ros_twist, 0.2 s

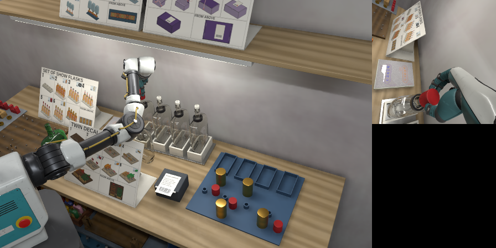R 436 -691 310, 0 0 -100, 100 -4 0, 28, tips 15 25 124, 23 68 125, 6 68 125, -10 40 61, -21 40 55. Base. Camera -962 -173 1328, 67 -36 -65, -53 -85 -8

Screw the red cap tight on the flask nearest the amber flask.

twist: {linear: {x: 0.002, y: -0.001, z: -0.013}, angular: {x: -0.01, y: -0.01, z: -0.13}}
gripper: {position: 0.013}
thumb: {thumb_x: 0.000, thumb_y: 0.000, thumb_z: 0.000}
index: {index_x: 0.000, index_y: 0.000, index_z: 0.000}
middle: {middle_x: 0.000, middle_y: 0.000, middle_z: 0.000}
ring: {ring_x: 0.000, ring_y: -0.001, ring_z: -0.008}
little: {little_x: -0.001, little_y: -0.001, little_z: -0.005}
cmd_vel: {linear: {x: 0.000, y: 0.000}, angular: {z: 0.00}}
